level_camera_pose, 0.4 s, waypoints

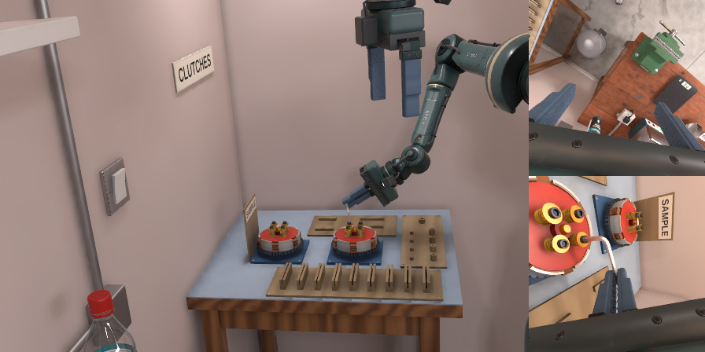R 166 612 1573, -85 52 11, -53 -85 0, 4. L 159 186 850, 0 100 0, 18 0 -98, 110. Base. Camera 724, -3 31 95, 100 9 0
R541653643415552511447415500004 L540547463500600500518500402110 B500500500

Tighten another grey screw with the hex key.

R543654643418553523447415508000
